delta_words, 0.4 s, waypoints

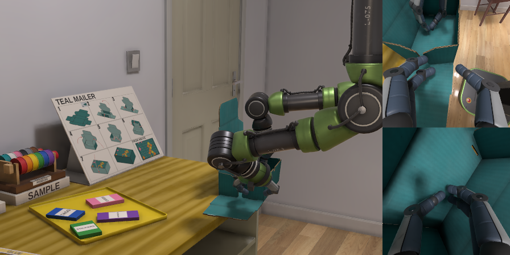R 173 455 1437, -42 89 -19, -84 -46 -30, 3, tips 0 -10 145, 12 10 146, -12 9 146. L 185 433 1269, 17 63 76, 94 13 -33, 45, tips 0 27 145, 12 -43 147, -12 -28 146. Base. Camera 478, 0 20 98, 100 -1 0

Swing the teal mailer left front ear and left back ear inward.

R right 3 down 12 tipright 1 open 29t500472506i500500500m500500500 L right 19 down 2 away 45 tipnear 5 cw 3 tipright 2 close 31t500487496i500526496m500510498 B500500500
